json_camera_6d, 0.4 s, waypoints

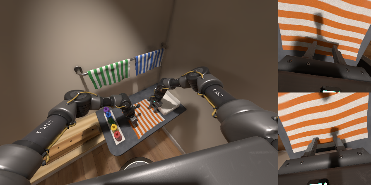R 123 145 857, -22 74 64, -53 -64 55, 50. L -44 232 783, 15 58 80, 53 64 -56, 50. Base. Head -11 49. Camera 774, 0 -66 -75
{"right": {"position": [0.123, 0.145, 0.857], "rotation": [-0.817, 0.223, -0.532, -0.535, -0.638, 0.554], "gripper": 0.050}, "left": {"position": [-0.044, 0.232, 0.783], "rotation": [0.835, -0.506, 0.215, 0.530, 0.637, -0.560], "gripper": 0.050}, "base": [0.000, 0.000, 0.000], "head": [-0.199, 0.851]}

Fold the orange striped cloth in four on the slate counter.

{"right": {"position": [0.126, 0.152, 0.868], "rotation": [-0.817, 0.224, -0.530, -0.534, -0.639, 0.553], "gripper": 0.050}, "left": {"position": [-0.046, 0.242, 0.795], "rotation": [0.835, -0.506, 0.215, 0.530, 0.637, -0.559], "gripper": 0.050}, "base": [0.000, 0.000, 0.000], "head": [-0.199, 0.851]}
